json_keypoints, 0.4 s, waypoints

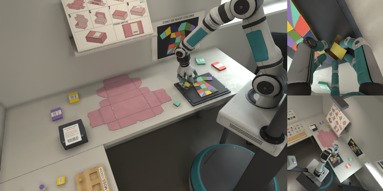R 483 -4 839, -14 -18 -97, 93 -35 -7, 47, tips 0 -31 147, 30 -10 147, 19 26 147, -18 25 147, -30 -10 146. Base. Camera -79 873 1688, 55 -48 -68, -69 -72 -6
{"arm": {"points": [500.3, 17.8, 955.6, 452.1, 7.7, 841.2, 514.7, -16.1, 836.6], "thumb": [0.0, -31.3, 146.7], "index": [30.2, -10.3, 147.0], "middle": [18.7, 25.8, 146.6], "ring": [-18.4, 25.5, 146.5], "little": [-29.7, -9.6, 146.5]}, "base": [0.0, 0.0, 0.000]}

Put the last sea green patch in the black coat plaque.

{"arm": {"points": [498.0, 4.8, 955.4, 449.7, -5.3, 840.9, 512.7, -29.2, 836.3], "thumb": [0.0, -31.3, 146.6], "index": [30.5, -10.1, 147.0], "middle": [18.6, 25.8, 146.6], "ring": [-18.7, 25.1, 146.5], "little": [-29.5, -9.5, 146.8]}, "base": [0.0, 0.1, 0.000]}
